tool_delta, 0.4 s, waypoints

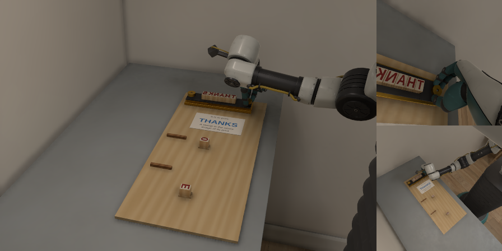R 192 611 1130, 0 100 0, 50 0 86, 17, tips 13 30 124, 23 62 125, 6 62 125, -10 43 56, -22 42 51. Base. Camera 654, 1 53 85, 100 -1 0

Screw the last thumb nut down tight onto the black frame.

R501501500500500500511t500494500i500506500m500506500r500499500l501499501 B500500500
